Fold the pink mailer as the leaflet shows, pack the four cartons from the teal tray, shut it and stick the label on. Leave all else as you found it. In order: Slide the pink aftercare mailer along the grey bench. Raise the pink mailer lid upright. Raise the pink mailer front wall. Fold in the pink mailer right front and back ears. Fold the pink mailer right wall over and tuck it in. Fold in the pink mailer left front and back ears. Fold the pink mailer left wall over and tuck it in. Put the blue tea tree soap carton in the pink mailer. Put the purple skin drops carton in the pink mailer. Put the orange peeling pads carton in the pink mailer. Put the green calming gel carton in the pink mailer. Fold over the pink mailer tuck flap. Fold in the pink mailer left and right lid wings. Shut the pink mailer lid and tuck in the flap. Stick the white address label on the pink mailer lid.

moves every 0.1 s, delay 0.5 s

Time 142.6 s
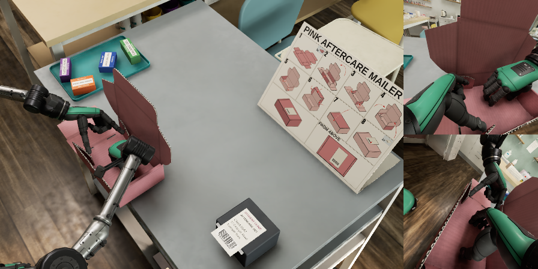C551 R444763429502600499441502581060t515509624i521584626m504585626r487585621l473588610e428716336 L427756450545571446423500436068t517509623i515395624m506457574r490460566l479461559e303712471

Ri501503499m501504501 Lt499500500
Lt501499500i502494497
L496495507t498499501i502494498e495491504
L488485516t502500500e486483507
Ri500502501 L477476523502501500500t501500500i501496498
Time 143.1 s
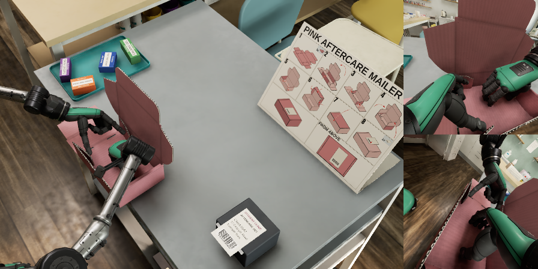C551 R444763429502600499441503581061t515509624i521584625m504586625r487585621l473588610e428716336 L427756450546571446423501436070t518510622i515394623m506457574r490460566l479461559e303712471

Rm500503503 L468473526504503500500t500501500i500498499
L461481521510509499500t499502500i499501500
L456492513519516497500t499504500i499502500
Rm499503502 L454502507525521497500t500503500i499502501
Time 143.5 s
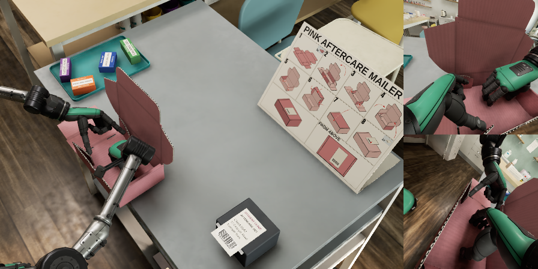C551 R444763429502600499442503581061t515509625i521585625m504586625r487585621l473588610e428716336 L427755451545571446423500436069t518508623i516393623m506457574r490460566l479461559e302711472

Ri499502500 L454506505527522497500
L454507503527522496500t498501500
Ri500501500 L454508502527523496500t497501500
L455508503527523496500
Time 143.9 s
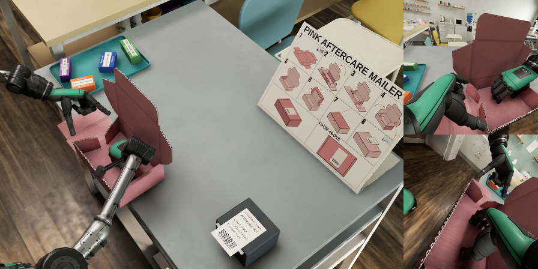C551 R444763429502600499442502581061t515509625i521585626m504585625r487585621l473588610e428716336 L411745461542576450418509444069t518509623i516394623m506457574r490460566l479461559e284700474

L455508503527522496500
L467506502520516498500
L485504501509508500500
hold
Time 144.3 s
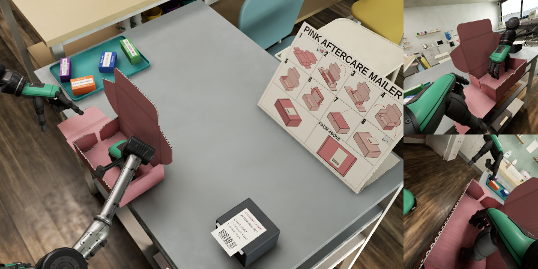C551 R444763429502600499441502581061t515509624i521585626m504585625r487585621l473588610e428716336 L390747463534590472407530480072t516512623i515395624m506457574r490460566l479461559e267693470

hold
hold
Lt500501500i500498499m500499501
Lt500507497i501491496m500494515r500501505l500500502
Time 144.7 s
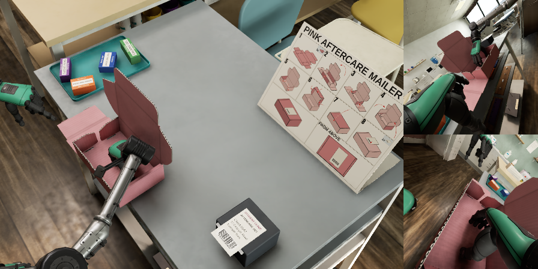C551 R444763429502600499441502581061t515509625i521585625m504585625r487585621l473588610e428716336 L374749465534594494408535516072t515513623i515395624m506457574r490460566l479461559e257686464

Rm500504502 Lt498515492i504482490m498469536r498488532l500499519
Lt500519487i505482488m498441537r495452548l496476542
Lt502516487i504485488m499430518r496423533l491434535
Lm501443497r499428507l489418502
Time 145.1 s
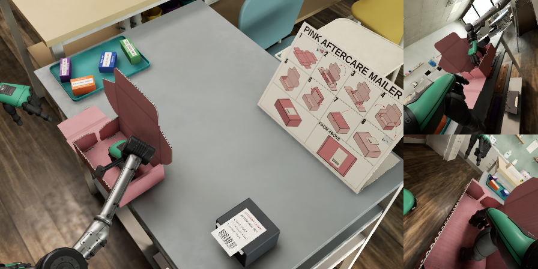C551 R444763429502600499441502581061t515509624i521585625m504585625r487585621l473588610e428716336 L374750465534594494408534517072t515513623i515395624m506457574r490460566l479461559e257686464

Lt500504496i501496496m500472492r502461493l495445485
Lm500489495r502483492l500477482
Rm500504501 Lr501491494l501493492
Lm500498499r500494496
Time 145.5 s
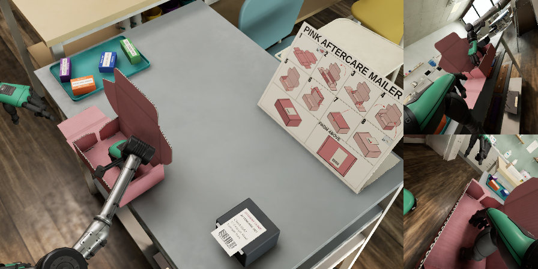C551 R444763429502600499441502581061t515509625i521585625m504585625r487585621l473588610e428716336 L374750465534594494408534517096t514527615i519379615m503426611r488447602l478459584e257686464

Ri501500500 L503501498500501500500
L506501494501503500500
Rm500503502 L509502489501506499500
Ri500499500 L511502485501507499500
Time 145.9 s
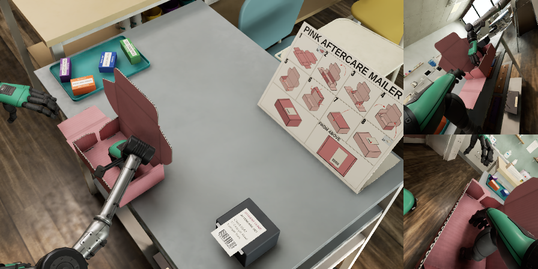C551 R444763429502600499441502581061t515509625i521585625m504585625r487585621l473588610e428716336 L374750465534594494408534517096t515537607i521370607m504371609r488373607l469377586e257686464

L513503480502509499500
L515502476502510498500
L517501473501511497500e515517506
L517501471501511496500e515523504
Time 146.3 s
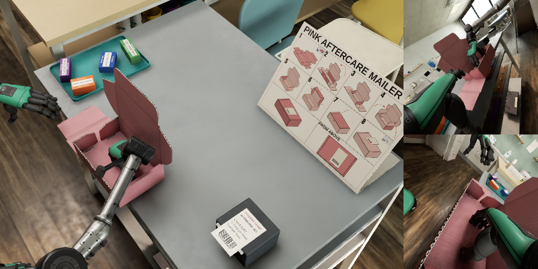C551 R444763429502600499442502581061t515509625i521585625m504585625r487585621l473588610e428716336 L375750463534594494408534520096t515537607i521370607m504370608r488369604l469375584e259688465

L517501469500511495500e513529501
L517498470500510494500e512530499
L515497473499508493500e510532496
L514495477499506492500e507535492
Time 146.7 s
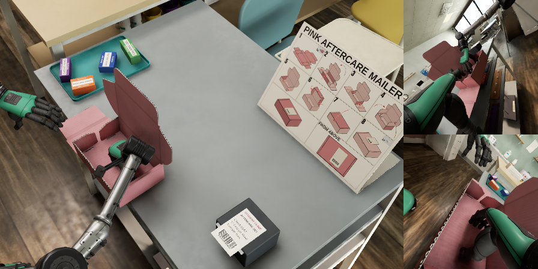C551 R444763429502600499442502581061t515509625i521585625m504585625r487585621l473588610e428716336 L381750453535593491413536533096t515537607i521370607m504370608r488369604l469375584e264693468

L512495483499504491500e503537487
L509496490498501492500e499537482
L505498498498498492500e495537477
L501500507499495493500e491535473
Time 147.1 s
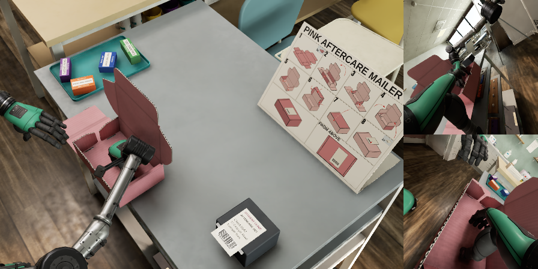C551 R444763429502600499441502581061t515509625i521585625m504585625r487585621l473588610e428716336 L388750440541590486422542547096t515537607i521370607m504370608r488369604l469375583e270706468

L496504514499493495500e487531469
L491508521499491497500e485527467
Ri500499501m499504502 L486512526500489499500e483522465
L481517529501488501500e481518465
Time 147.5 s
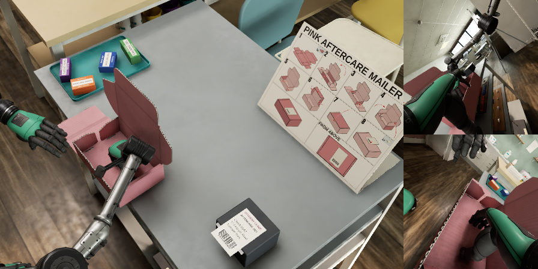C551 R444763429502600499441502581061t515509624i521585625m504585625r487585621l473588610e428716336 L393748433550585482430551549096t515537607i521370607m504370608r488369604l469375583e270718463

L477519530501488502500e481512466
Ri500499500 L474521529501488503500e481509468
L472520527502489505500e483505470
L472519524502490506500e485502474
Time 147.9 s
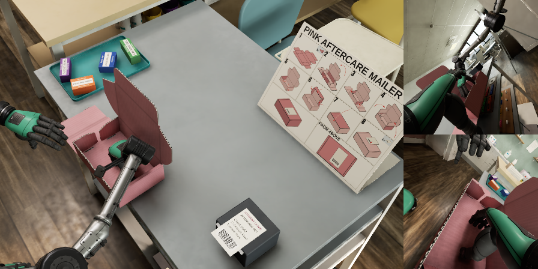C551 R444763429502600499441502581061t515509625i521585625m504585625r487585621l473588610e428716336 L390749440559580487429558540096t515537607i521370607m504370608r488369604l469375583e263734446

L474516520501491505500e487499478
L478514516501493505500e489499483
Rm500504501 L484511512501495504500e493499488
L491507507501497503500
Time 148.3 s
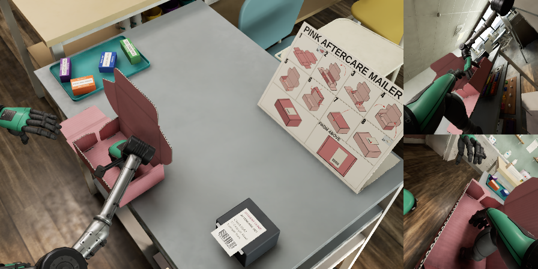C551 R444763429502600499441502581060t515509624i521585626m504585625r487585621l473588610e428716336 L379758452557582498422556527096t515537607i521370607m504370608r488369604l469375583e255738431

L496503503
hold
hold
hold
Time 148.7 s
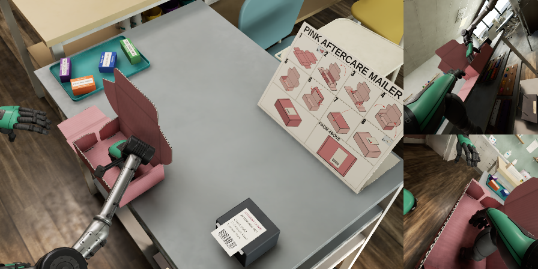C551 R444763429502600499441502581061t515509625i521585626m504585625r487585621l473588610e428716336 L368764460551586507415549519096t515537607i521370607m504370608r488369604l469375583e251738423

hold
hold
L502500501
hold
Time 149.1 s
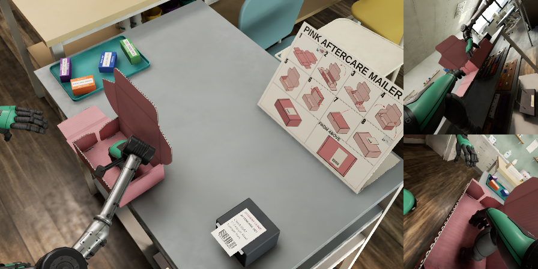C551 R444763429502600499441502581061t515509625i521585626m504585625r487585621l473588610e428716336 L365765462550586508414548517096t515537607i521370607m504370608r488369604l469375583e250737423

hold
L504520502505497494500
L508540503511495489500
L509549504512495488500
Ri501499500 L509546506511496489500
L512539509509497490500
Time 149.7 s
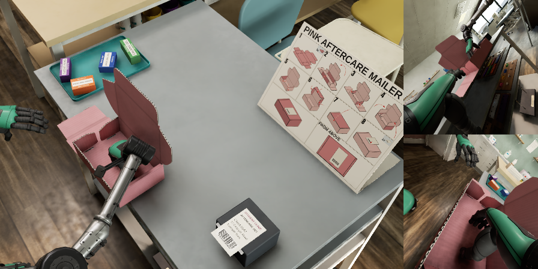C551 R444763429502600499441502581061t515509625i521585626m504585625r487585621l473588610e428716336 L366765462550586508414548517096t515537607i521370607m504370608r488369604l469375583e250737423

Rm500504502 L518529512506499492500
L523517516503500495500
Ri500498500m500504502 L524505517501501498500
L515489511
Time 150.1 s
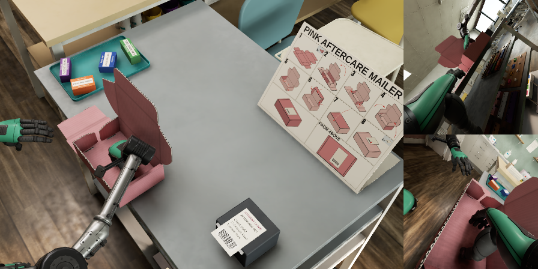C551 R444763429502600499442502581061t515509625i521585625m504585625r487585621l473588610e428716336 L369781463561576523421557520096t515537607i521370607m504370608r488369604l469375583e254744412

L506475504500500501500
L502468501500503503500
L502466503501509505500
Rm501505502 L504464505503516507500
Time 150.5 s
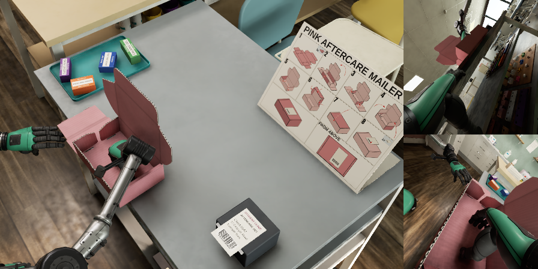C551 R444763429502600499442502581061t515509624i521585625m504584625r487585621l473588610e428716336 L378790470569567529427564524096t515537607i521370607m504370608r488369604l469375583e271754408

Ri501498500 L507461506504521509500
L509459506506523511500
L509461505508522511500r500496497
Rm502505502 L505475503505513507500
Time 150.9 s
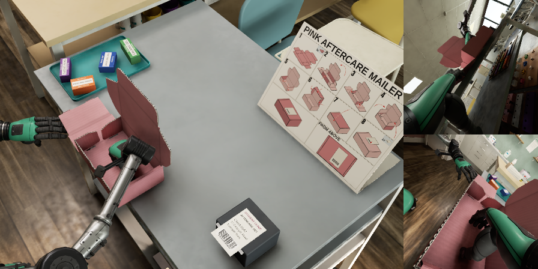C551 R444763429503600499442502581061t515509625i521585625m503585625r487585621l473588610e428716336 L380780471568568527427563527096t515537607i521370607m504370608r488369605l469375584e268752412

L502491501501505503500r499495496e501491514
Lr499496497
L500499501500500500500r500497498
hold
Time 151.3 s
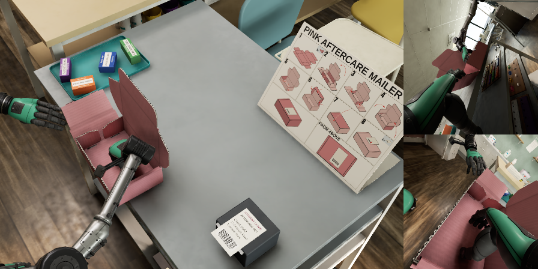C551 R444763430503600499442502581061t515509625i521585625m504585625r487585621l473588610e428716336 L382764472564575512432549554096t515537607i521370607m504370608r488373607l469374583e267745433

L500503501498500499500t500497502i500503503m500503503r500502503l501503503
R500512496i499497501 L496518503486500497500t500491507i500509507m500508507r500509508l502507508
R500514496 L493532507474499494500t500488509i500513510m500512510r500513510l502509510
Rm502504502 L500534509469499492500t500490507i500513509m500512509r500513510l501508508
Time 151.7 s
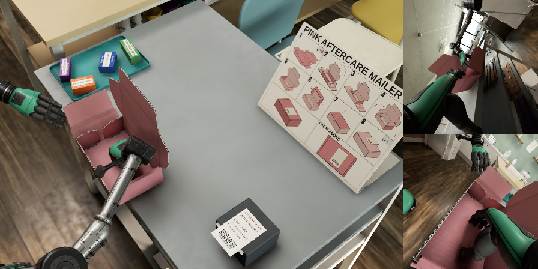C551 R444763430503600499442502581061t515509624i522585625m504585625r487585621l473588610e428716336 L383760473562578510434545560096t515537607i521370607m504370608r487368603l469375583e269740443

R500514497 L511526510470499493500t500493505i500510507m500511507r500510507l501509508
L524508513478502497500t500496503i500504503m500506503r500505503l500505504
Ri500498500m501503501 L532490515488506502500t500497502i500502502m499503502r500503502l500503503
L531469509500514506500t500496502
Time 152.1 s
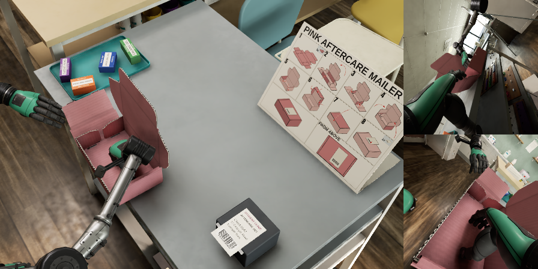C551 R444763429502600499442502581061t515509625i521585626m504586625r487585621l473588610e428716336 L381767474566575495436559549096t515529613i521379614m504377615r488377611l471381591e272744439

L524454500509521509500t500499501i500504502m500502501
Ri500498500 L522452496519520506500t500488503i500510503m500505501
L526459494525516502500t500504498i500499499m500499500
Rm500503502 L534468488520514502500t497500500m500496499
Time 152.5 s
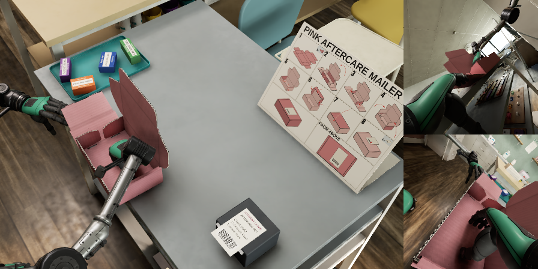C551 R444763430502600500442502581061t515509624i521584626m505585626r487585621l473588610e428716336 L388772477570565471442576529096t515521618i521387620m504387621r488386617l472390598e284747440

L538478482511513505500m500494499
L526489487504508504500m500498500
Ri500499500 L510497496i500497499
L501501501500500500500m500501500
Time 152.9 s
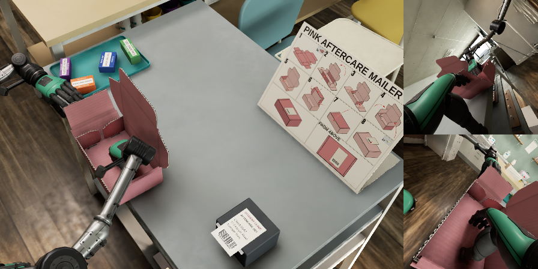C551 R444763430502600499442502581061t515509625i521584625m505585625r487585621l473588610e428716336 L398754477555577467446563556096t520516620i521394623m504392623r488387619l472390598e298738454

hold
hold
L502501500
hold
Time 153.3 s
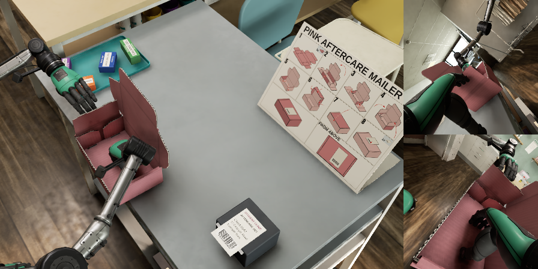C551 R444763430502600500442501581061t515509625i521584625m504585625r487585621l473588610e428716336 L409746471546584471454550573096t515518620i521389621m504387622r488387619l472390598e312730459

L502502500
Rm500503502 L502502500
Ri500500501
hold
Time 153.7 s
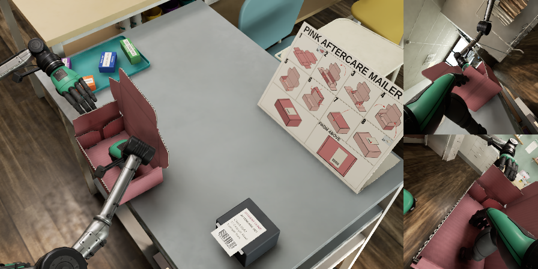C551 R444763430502600500442502581060t515509625i521584625m504585625r487585621l473588610e428716336 L409746471547584471454551573096t515518620i521388621m504388622r488387619l472390598e312730459

Ri501500501 Li500501500
Ri501500500 L505502499500501499500t500494503i500507504m500506503r500507503l500505503
L511503497501503496500t500489504i500512505m500512503r500512503l500509506
L516504495501505494500t500488504i500513504m500512502r500512502l500509506
L518504494501505493500t500490502i500512502m500511501r500510501l500508504
L518504494501505493500t500496501i500506499m500512500r500512500l501506503
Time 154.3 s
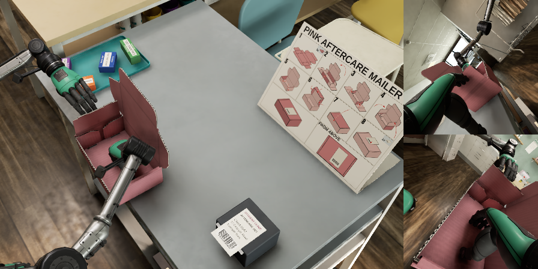C551 R444763430502600500442502581061t515509625i521584626m504585625r487585621l473588610e428716336 L409747471547584471454551573096t515518620i521387621m504388622r488387619l472390598e312730459

L517505495501505493500t500498500m500512500r500512500
L517506494501504492500t500497500i500500498m500512500r500511500l500501501
L516508491500504490500t500491500i500504499m500512500r500512500l500505502
L515508490499503489500t500489500i500509499m500512500r500512500l500509503
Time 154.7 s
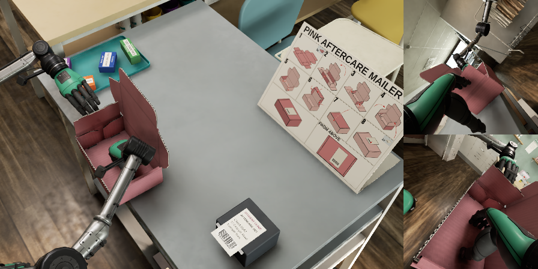C551 R444763430502600500442502581061t515509625i521584625m504585625r487585621l473588610e428716336 L413747470550581470460553575093t515509624i521402627m504399625r488398621l472398604e316730458

L514509489499503489500t500490500i500509500m500505500r500505500l500512502
Ri501501500m499503501 L511508490503500492500t500490500i500510500m500504500r500504500l500511500
L507505490508497497500t500490500i500505500r500502500l500508499
L503503490511494500500t500496500i500502500m500501500l499501499e479513499
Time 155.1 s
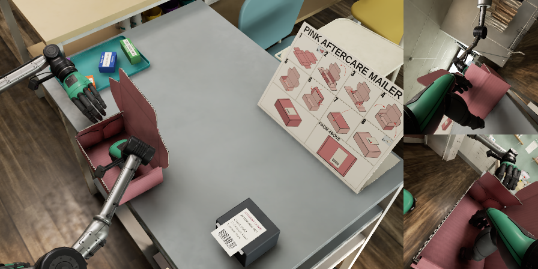C551 R444763430502600499442502581060t515509625i521584625m504585625r487585621l473588610e428716336 L420748467558574466474556578074t516502625i521411626m504415625r488415622l472404607e324729456

L502503489512493501500t500491499i500507499m500503499l499501500e477512500
Rm499502502 L502503489512493501500t501476495i500516497m500507498l500501500
L502503489511494501500t502471492i500518496m500511497r500507500l500509500
Ri502500501m500501502 L502502491508496500500t500501500i501497501m500497501r499500500l500501500
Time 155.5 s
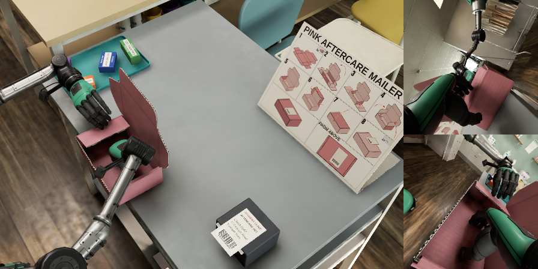C551 R444763430502600499442502581061t515509625i521585625m504585625r487585621l473588610e428716336 L425750462567566466484558580050t515488625i521422626m504424625r488424622l473420609e325732453

L502500492504498500500t501503501i501491502r500498500
Rm499504502 Lt501503501i501488502
Ri501503501
Li500497500
